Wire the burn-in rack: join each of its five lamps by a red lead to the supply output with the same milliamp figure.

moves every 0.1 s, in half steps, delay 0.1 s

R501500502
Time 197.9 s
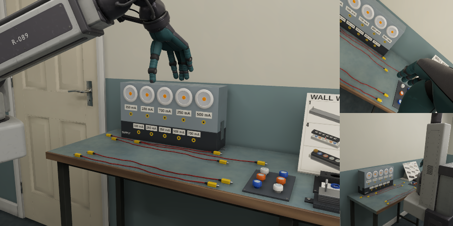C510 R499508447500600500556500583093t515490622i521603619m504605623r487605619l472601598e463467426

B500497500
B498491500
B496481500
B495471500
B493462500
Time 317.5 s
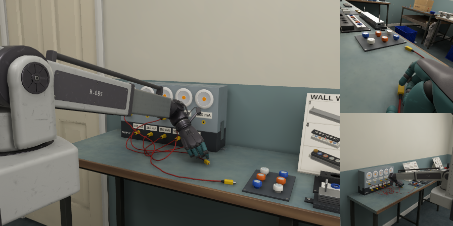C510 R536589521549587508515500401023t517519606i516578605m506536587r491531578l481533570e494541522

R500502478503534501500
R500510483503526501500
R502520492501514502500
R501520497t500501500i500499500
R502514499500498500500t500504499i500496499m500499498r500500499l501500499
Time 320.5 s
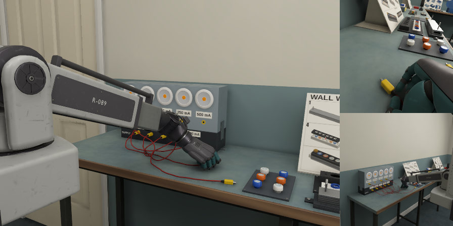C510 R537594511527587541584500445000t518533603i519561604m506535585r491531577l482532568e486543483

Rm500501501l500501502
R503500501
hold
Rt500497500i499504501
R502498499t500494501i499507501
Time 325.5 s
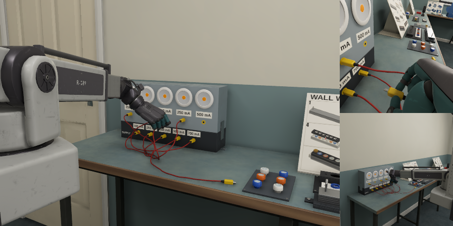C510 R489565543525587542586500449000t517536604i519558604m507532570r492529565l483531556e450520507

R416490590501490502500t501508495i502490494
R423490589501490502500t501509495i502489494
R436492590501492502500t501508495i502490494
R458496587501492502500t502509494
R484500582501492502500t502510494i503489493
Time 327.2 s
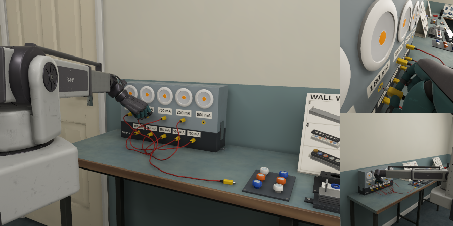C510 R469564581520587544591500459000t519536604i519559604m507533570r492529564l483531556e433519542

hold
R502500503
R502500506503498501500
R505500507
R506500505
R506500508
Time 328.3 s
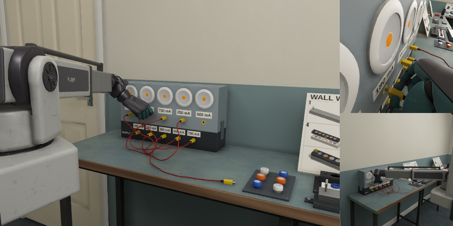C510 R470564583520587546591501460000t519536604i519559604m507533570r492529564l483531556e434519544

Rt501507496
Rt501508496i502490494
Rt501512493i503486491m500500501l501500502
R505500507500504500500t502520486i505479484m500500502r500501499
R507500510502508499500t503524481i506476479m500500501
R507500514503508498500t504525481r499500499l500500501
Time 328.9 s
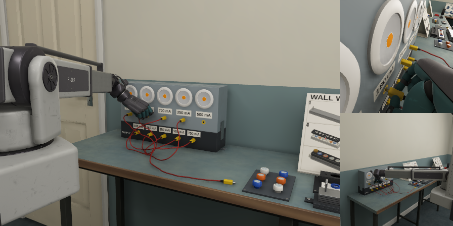C510 R471564584520587546591501459000t518536604i519558604m507533571r492529564l483531557e434519544

R509502516503508498500t504526480i506476479m500500499
R510502518503508498500i506476478
R511502516502508499500r500500498l501500500
R510502515
R509502513
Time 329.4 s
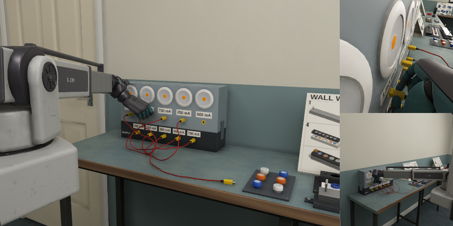C510 R472564585525585546588500452000t516537604i519558604m507533570r492529565l483531557e434521548

R505502507500500500500
R503500501
R502500499
R502500499
R502500499
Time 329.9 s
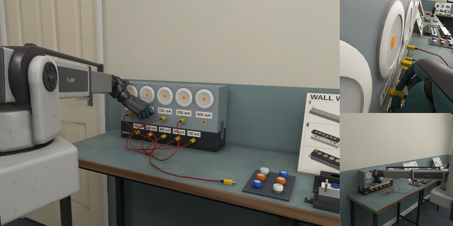C510 R472564585526585546587500451000t516537604i519558604m507533570r492529564l483531556e433520548

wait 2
R503500501t504523483i505477481m500500501r499500500l500500502
R504500502t502512492i502489492m500502505r500500504l500501504
Rt501496499i499504500m500501512r499501510l500501511
Rt500490500i498511502m500503511r500501508l500500508
R503496501t500489501i497511502m499503509l500500506
R499492496t501491501i498509501m499502506r500501503
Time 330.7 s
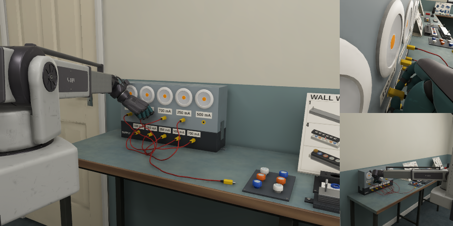C510 R472564585526585546587500451000t517533603i519562604m507534580r492530573l483532564e434520548

R495482486t501497500i499502500r500501503l500501502
R493472476500502500500l500501502
R499468464500510500500r500501502l500501504
R510470452498518501500
R534486433498524501500l500500502
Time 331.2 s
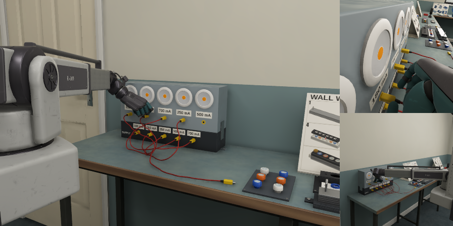C510 R471559581527585545586500449012t518526604i517570605m506536586r492531577l482532568e432516544

R553504415498528501500l500500502
R568518405498528501500l500500501
R574526400498528501500
R578530398498528501500
R578530398498528501500
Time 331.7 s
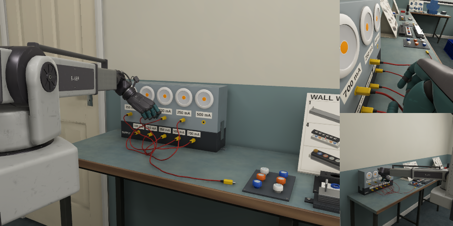C510 R484560559536585537572500430012t518526604i517569605m506536586r492532578l482532570e443516532

R579530397498528501500
R578530398498528501500
R578528398498528501500
R578528398497528499500
R578526398497530499500
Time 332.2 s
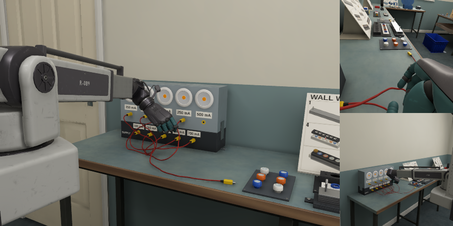C510 R505568531543586527552501415012t518526604i517569605m506536586r492532578l482532570e461522515

R578526398498532501500
R579524397498534501500
R579522397498534501500
R578520398498536501500
R577520396498536501500
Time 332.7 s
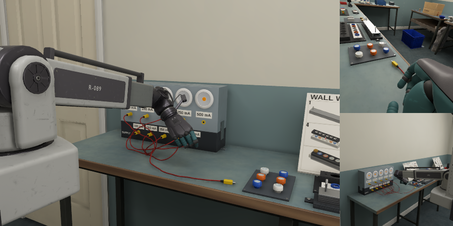C510 R525574504548587514526500404012t518526604i517569605m506536586r492532578l482532570e481528500

R574522403498534501500
R568524412498532501500
R558530426498530501500
R546538439500526500500
R530544462500520500500
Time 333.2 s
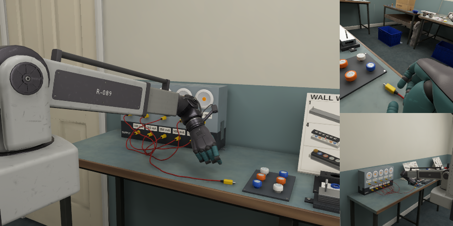C510 R543581479549587499497500400012t518526604i517569605m506536586r492532578l482532570e503533488

R516542481500514500500
R507528495497508499500
hold
R501500502500500500500
hold
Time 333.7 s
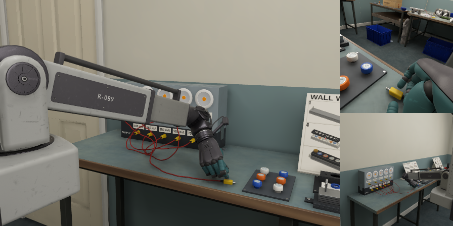C510 R547589473549587492486499401012t518526604i517569605m506536586r492532578l482532570e509540486

R502502499t500502500i500498500
R504508488i501498499
R504514478t500505499i501494498m500499497r500499496l501500498
R502518482t500502500i500498500m500500501r499500500l500500501
R500520493t500501500i500498500m500500501r500500499l500500501
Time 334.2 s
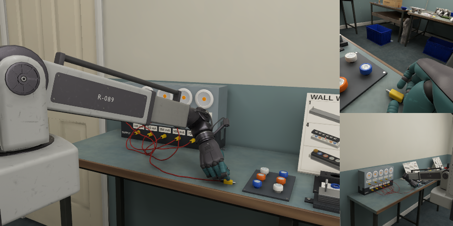C510 R548590471549587493486500401008t518528604i518567605m506536586r492531578l482532570e509541484

R500518500t500504499i500495499m500500498r500499497l500500499
R501512502t500501500i500497500m500501501r500499500l500500501
R501508502t500503501i501496500r500500501
Rt500503501i501496500
hold
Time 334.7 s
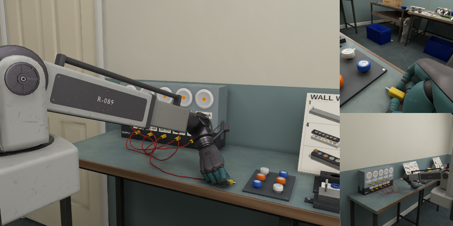C510 R548594470549587493486500401003t518531604i518562604m506536586r491531578l482532570e509544483

R503504501t499503500i500495499
Rt499500499i500498498r500500499
Rt500505497i501494496m500499497r500499497l501500498
Rt501509495i502491494m500498496r500499496l502499496
Rt500511495i502489494m500498496r500499496
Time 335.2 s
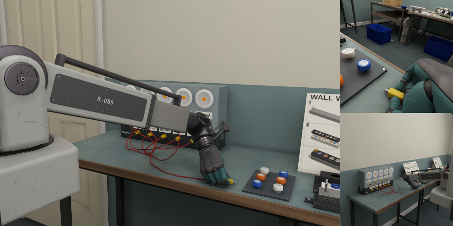C510 R548594470549587493486500401000t518534603i519558603m506536586r492531578l482532570e509544483

R501498502t500511495m500498496r500499496l502500496
R501478504500492500500m500498496r500499496l502500496
R499456513500484500500t501509495i502491495m500499496r500499496l501499496
R495442538500472500500t500505497i501494497m501499496r500499496l501499496
R489440566500462500500t501503497i501495497m501499496r500499496l500499496
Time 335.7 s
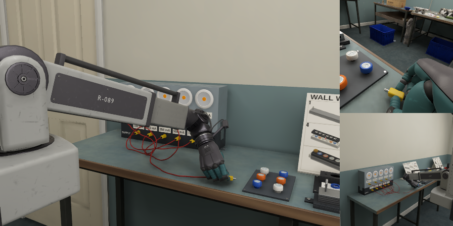C510 R548590471549587496491500400000t518536604i519558604m506533580r492530572l484531563e508540483

R485444588500454500500t500504497i501494496m500499496r500499496
R483450602500450500500t500505497i501492496m500499496r500499496l500500498
R482454607500448500500t500506496i501491495m500499496r500499496
R481456610502448499500t501507496i502490494m500500496r500500496l501501499
R480460611502448499500t501508495i502489493
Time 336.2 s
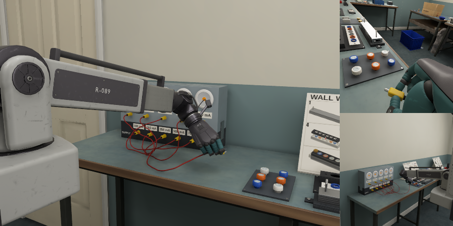C510 R543575494546588515531500405000t518536604i519559604m507532574r492528567l483530558e496528492

R477462611502448499500t501509494i503488492m500501498l500501499
R471468610503448501500r500501497
R467472610503448501500i503489493m500500499
R468478605502452499500
R473484599502456499500
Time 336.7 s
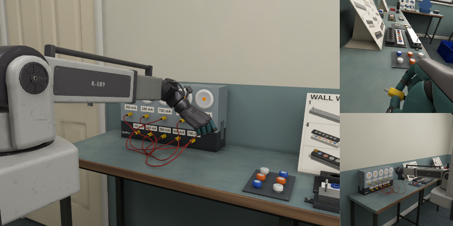C510 R535566524535587534570500429000t518536604i519558604m507532570r492529564l483531556e486520502

R485492588503462501500
R496496576501468502500
R508502560501476502500
R515506546503484501500
R514506524503492501500
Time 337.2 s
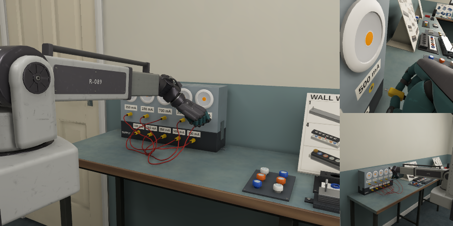C510 R531564546522588543589500454000t518536604i519558604m507532570r492529564l483531556e484518511

R507502507t501508495i502490494
Rt500504497i501493496
R502500499500500500500t500503498i501494497
hold
R500498500500498500500
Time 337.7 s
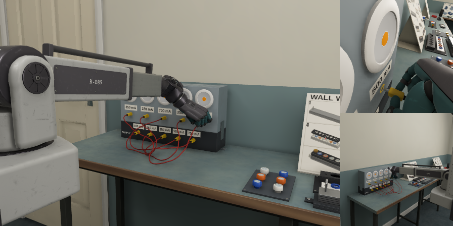C510 R532564549521587545590500457000t518536604i519559604m507532570r492529564l483531556e486519513

hold
R502498503500498500500
R505500507
R506500508
R507500507
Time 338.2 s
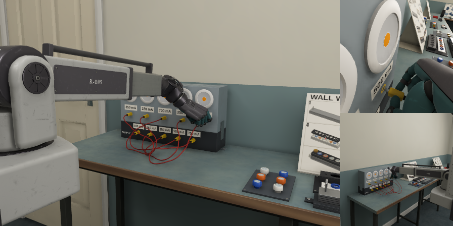C510 R532564550520587545591500458000t518536604i519559604m507532570r492529564l483531556e486519513

hold
R503500505t500504497i501492496
Rt501505497i502491495
Rt501506496i502490494
Rt501507495i502489493
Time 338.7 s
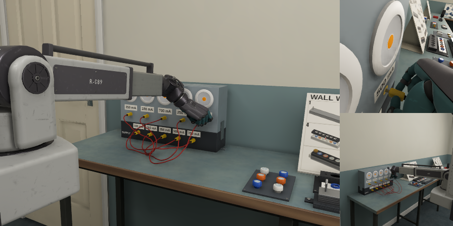C510 R533564551520587545591500458000t517536604i519559604m507532570r492529564l483531556e487519514

Rt501509495i502488493
Rt502512493i503486491m500500501l501500501
R505502507502502499500t503520486i504479483m500500502r499500500l501500502
R506502513503506498500t504525481i501477480m500500501r499500499
R507504514503508498500i504476479l500500501
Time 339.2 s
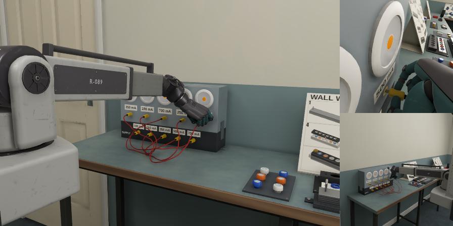C510 R533564551521587545591500458000t516536604i521558603m507532571r492529564l483531557e487519514

R509504516502508499500t506525481m500500499
R510506518503506501500
R511506519504506499500
R511506519
R509506516500502500500
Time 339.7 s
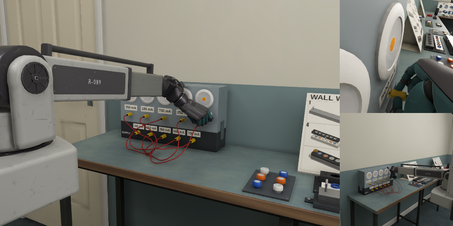C510 R534564552525585547588501452000t514537604i519558604m507532571r492529564l483531557e487520517

R503504505
R502502499
R501502497
R501502497
hold
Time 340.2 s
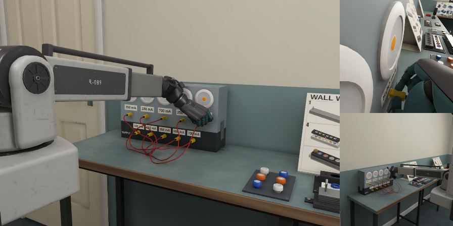C510 R534564553526585547587500451000t515537604i520558603m507532570r492529564l483531557e486520517

Rt505524481i505477480m500500499r500500498l501500500
Rt504520485i504480484m500500498r500500497l501500499
Rt504516489i503483488m500499498l501500498
Rt503512492i502486492
Rt503511493i502487492r500500499l500500501
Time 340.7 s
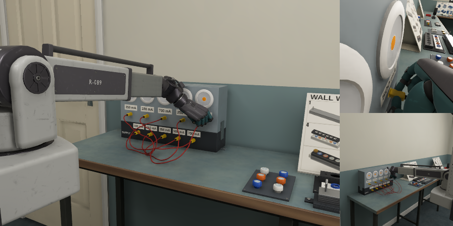C510 R534564553526585546587500451000t515537604i520558604m507532569r492529563l483531555e486520517

Rt501506497i500493497m500501500l500500501
R503500501t499500500i500500499r500500501
Rt500499500
Ri501500499
R502500499t501499500i500500499
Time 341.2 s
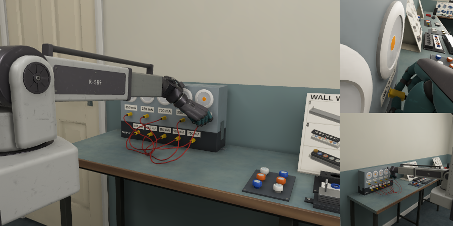C510 R534564553526585546587500451000t515536605i520560604m507532569r492529563l482531555e486520517

R501496497t500498500i499501500
R496486491t500494501i499505501m500500502r500500501l500500502
R493476483t501492500i499506501m500501508r500500503l500501505
R487468470t501497499i499503500m500501510l500500508
R480468458t501497499i499504500m499502511r499501508l500500505
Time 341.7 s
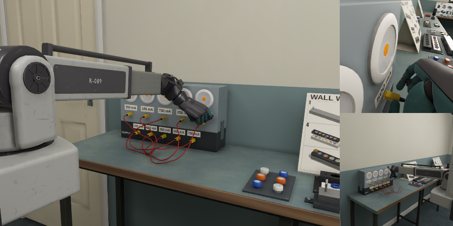C510 R533560550526585546587500451005t516529605i518565605m507533574r492529566l482531558e485518515

R472462446t501495499i499506500m499503509l500501508
R466454433t500492501i499509501m500501503l500501505
R464452430t500491502i499510500m500501503r500501503l500502504
R466454433t499492503i498509502m500501503r500501503l500501502
R473462443i499506501r500501503l500501502
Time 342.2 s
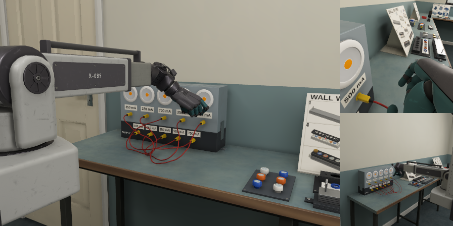C510 R525549534526585547587500451021t516520606i517576605m506535584r491530574l482532566e478509500

R479472456m500501502r500501503
R487486470m500501501l501500503
R495496486
hold
Rl500500501
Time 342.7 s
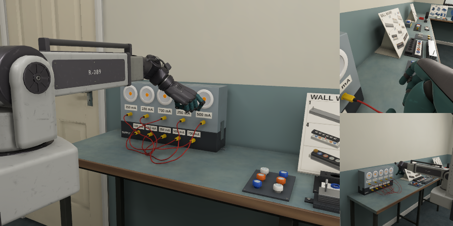C510 R520544526526585546587500451027t516516607i516580606m506536587r492531578l482532570e472503490

hold
hold
hold
hold
hold
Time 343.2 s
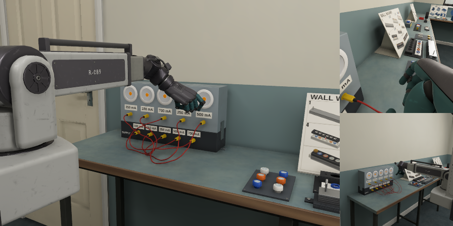C510 R520544526526585546587500451027t516516607i516580606m506536587r492531578l482532570e472503490

hold
hold
hold
hold
hold
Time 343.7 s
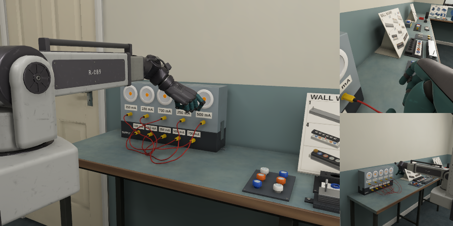C510 R520544526526585546587500451027t516516607i516580606m506536587r492531578l482532570e472503490

done
